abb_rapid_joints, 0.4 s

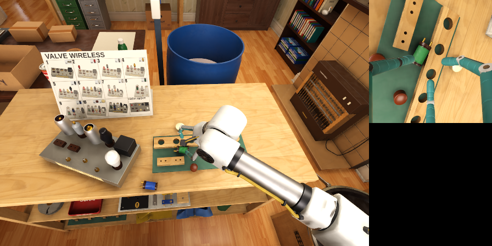R joints 106 103 -106 127 77 -64 59, 475 -517 74, 44 6 -89, 76 -56 34, 53, tips 0 -40 200, 26 15 200, -25 15 200. Torso joints 329. Base. Camera 186 -302 674, 50 -33 -80, -50 -87 4
MoveAbsJ [106.4,103.3,-106.2,127.0,77.0,-64.1,59.3], vmax, fine, tool0;
g_MoveTo 52.7;
Set_thumb [0.0,-39.6,199.6];
Set_index [25.8,15.1,199.9];
Set_middle [-24.9,14.5,200.3];
Set_torso [328.8];
Set_base [0.0,0.0,0.0];

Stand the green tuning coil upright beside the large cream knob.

MoveAbsJ [106.4,103.2,-106.2,127.0,77.1,-64.1,59.2], vmax, fine, tool0;
g_MoveTo 40.5;
Set_thumb [0.0,-39.9,199.6];
Set_index [17.8,10.1,199.9];
Set_middle [-16.9,9.5,199.3];
Set_base [0.0,-0.1,0.0];
